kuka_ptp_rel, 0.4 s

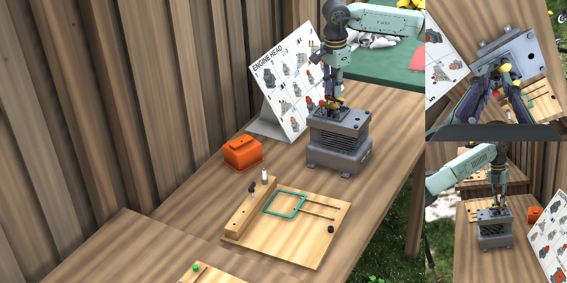R joints 52 108 -69 105 -67 105 -24, 663 36 239, 0 0 -100, -99 12 0, 20. Torso joints 618. Base. Camera -441 1065 1088, 73 -39 -56, -53 -84 -11

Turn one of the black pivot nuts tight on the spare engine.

PTP_REL {A1 0.13, A2 0.22, A3 0.03, A4 -0.15, A5 0.26, A6 0.01, A7 -49.80}
SET_torso({t1 -1.4})
